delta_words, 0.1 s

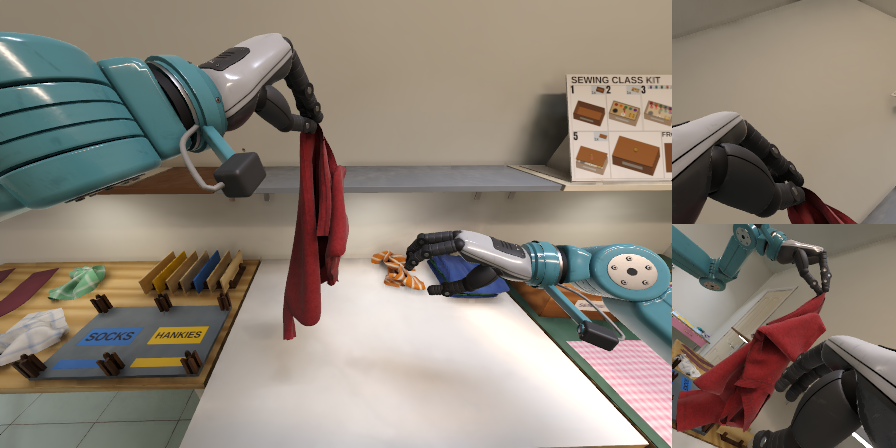R 145 247 286, -67 70 25, -65 -72 25, 44, tips 15 17 124, 21 76 126, 4 76 125. L -33 12 321, 42 47 78, -22 88 -42, 0, tips 15 -38 125, 22 -50 125, 4 -48 126. Base. Head 0 28. Camera 1366, 0 47 89, 100 0 0

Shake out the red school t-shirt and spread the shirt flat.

R right 1 up 2 near 4 tipaway 0t500500500i500500499m500500500 L right 1 up 35 near 5 tipaway 0t504466484i496522489m502511493 B500500500
